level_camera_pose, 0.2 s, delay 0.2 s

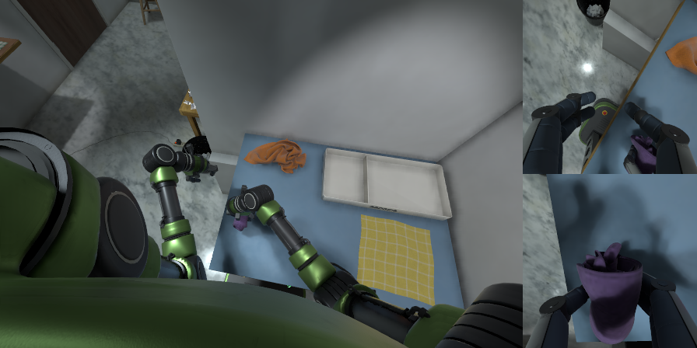R -76 885 260, 1 100 0, 100 -1 -10, 15, tips 0 -17 144, 12 15 146, -12 16 146. L -222 789 396, 5 98 17, 97 -8 24, 40, tips 0 29 146, 12 -28 146, -12 -28 146. Base. Head 15 63. Camera 941, 0 89 45, 100 0 0
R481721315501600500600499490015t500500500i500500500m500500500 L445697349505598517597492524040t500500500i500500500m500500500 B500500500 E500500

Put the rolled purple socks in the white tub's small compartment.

R502704322502600503599498488014i500499500m500499500 L445697349504598517597492524039i500500501m500500501
